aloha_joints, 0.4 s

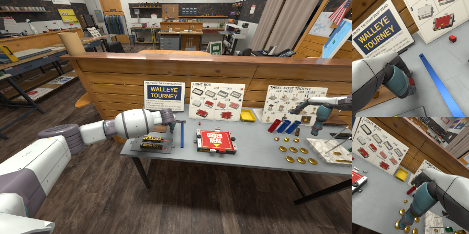R joints 25 73 -1 106 67 -72 17, 620 -559 292, 0 0 -100, 100 0 0, 119, tips 21 -14 152, 30 130 154, 6 130 155. L joints 69 39 -79 99 29 -71 74, 725 113 29, 0 0 -100, -99 -11 0, 17, tips 21 -32 153, 23 -84 155, 9 -55 93. Torso joints 551. Base. Head 7 42. Camera 135 10 688, 74 9 -67, 12 -99 0
[1.204, 0.673, -1.383, 1.732, 0.502, -1.244, 1.287, 0.14, 0.021, -0.032, 0.153, 0.023, -0.084, 0.155, 0.009, -0.055, 0.093, 0.442, 1.272, -0.015, 1.857, 1.168, -1.262, 0.292, 1.00, 0.021, -0.014, 0.152, 0.030, 0.130, 0.154, 0.006, 0.130, 0.155, 0.551, 0.000, 0.000, 0.000, 0.123, 0.733]

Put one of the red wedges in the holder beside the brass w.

[1.204, 0.673, -1.383, 1.732, 0.503, -1.244, 1.286, 0.08, 0.021, -0.037, 0.153, 0.023, -0.077, 0.155, 0.009, -0.055, 0.093, 0.442, 1.272, -0.015, 1.857, 1.168, -1.262, 0.292, 1.00, 0.021, -0.014, 0.152, 0.030, 0.130, 0.154, 0.006, 0.130, 0.155, 0.551, 0.000, 0.000, 0.000, 0.122, 0.733]
